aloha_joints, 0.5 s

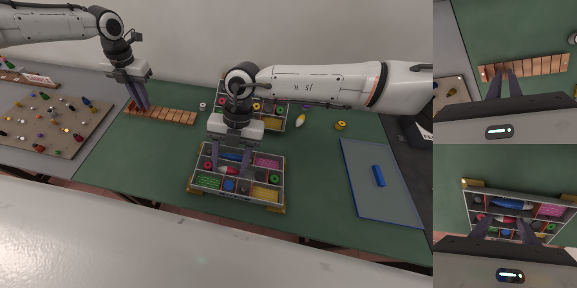R joints 89 6 -104 85 -73 80 -104, 357 28 21, -30 0 -96, 0 -100 0, 68. L joints 101 50 -119 77 102 -73 23, 531 372 41, 0 0 -100, 0 -100 0, 17. Torso joints 328. Base. Camera 139 15 484, 54 12 -84, 22 -98 0
[1.771, 0.878, -2.069, 1.350, 1.781, -1.269, 0.409, 0.14, 1.552, 0.104, -1.814, 1.488, -1.270, 1.390, -1.816, 0.53, 0.328, 0.000, 0.000, 0.000]

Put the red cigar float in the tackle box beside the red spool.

[1.772, 0.878, -2.069, 1.350, 1.781, -1.269, 0.409, 0.14, 1.547, 0.074, -1.809, 1.459, -1.268, 1.394, -1.814, 0.52, 0.328, 0.000, 0.000, 0.000]
